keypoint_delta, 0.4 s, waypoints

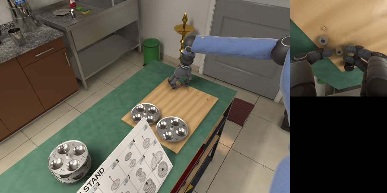R 189 875 1048, -12 98 16, -94 -6 -33, 29, tips 0 -26 159, 15 25 161, -15 24 160. Base. Camera 894, -3 68 74, 100 4 0

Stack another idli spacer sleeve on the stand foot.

R500507499495499498504500501t500500500i500499500m500501500 B500500500
